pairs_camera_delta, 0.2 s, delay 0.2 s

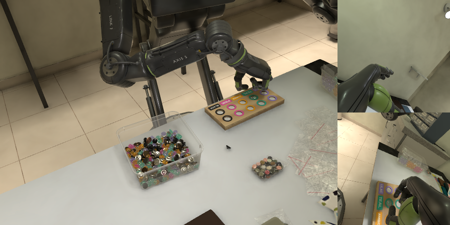R 240 -65 945, 8 73 68, 99 -13 2, 10, tips 18 29 107, 18 65 108, 7 43 74, -10 40 66, -22 39 59. L 311 -243 599, -78 52 -36, -55 -29 78, 96, tips 15 12 123, 21 -106 124, 4 -106 125, -13 -107 122, -28 -104 102. Camera 602, -9 -78 -62

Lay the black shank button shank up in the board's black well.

R: position x=-2 y=-2 z=-2 rotation rx=-4.1 ry=-1.4 rz=-1.1 grip=+1 thumb thumb_x=+0 thumb_y=+0 thumb_z=-1 index index_x=+0 index_y=+0 index_z=+0 middle middle_x=+0 middle_y=+0 middle_z=+0 ring ring_x=+0 ring_y=+0 ring_z=+0 little little_x=+0 little_y=+0 little_z=+0 | L: position x=+0 y=+0 z=+0 rotation rx=+0.0 ry=+0.0 rz=-0.1
